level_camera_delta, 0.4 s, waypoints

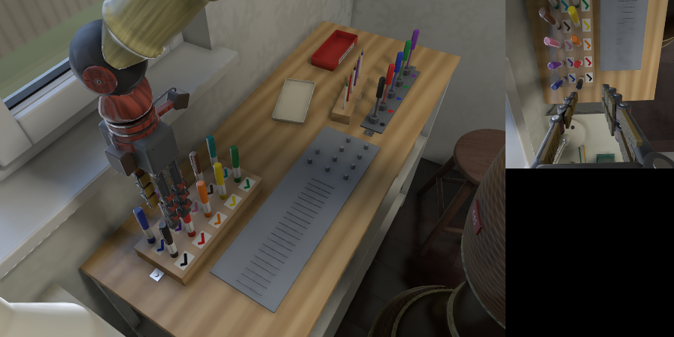R -175 527 386, 0 100 0, 83 1 -55, 45. Camera 755, -4 76 65, 100 6 0

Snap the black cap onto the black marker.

R542463472500500499553
